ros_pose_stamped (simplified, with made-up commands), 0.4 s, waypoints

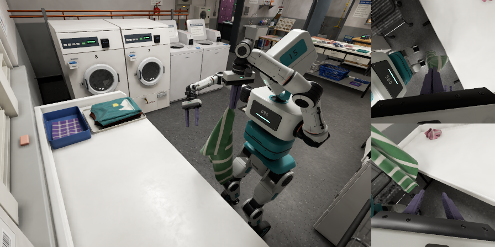R 416 -308 989, 30 69 -66, 59 -68 -45, 58. L 398 1 1294, -4 -1 -100, 97 -22 -4, 3. Base. Camera 987 591 1731, -41 -71 -57, -88 46 6
right_pose: {position: {x: 0.4159, y: -0.3081, z: 0.9890}, orientation: {x: -0.878, y: -0.238, z: -0.260, w: 0.324}}
right_gripper: {position: 0.0580}
left_pose: {position: {x: 0.3984, y: 0.0006, z: 1.2938}, orientation: {x: -0.781, y: -0.624, z: 0.020, w: 0.007}}
left_gripper: {position: 0.0027}
base: {forward: 0.0000, left: 0.0000, turn_left: 0.000}

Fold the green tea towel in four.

right_pose: {position: {x: 0.4158, y: -0.3080, z: 0.9890}, orientation: {x: -0.878, y: -0.238, z: -0.260, w: 0.324}}
left_pose: {position: {x: 0.3975, y: 0.0018, z: 1.2941}, orientation: {x: -0.755, y: -0.655, z: 0.021, w: 0.016}}
left_gripper: {position: 0.0021}
base: {forward: 0.0001, left: 0.0000, turn_left: 0.000}
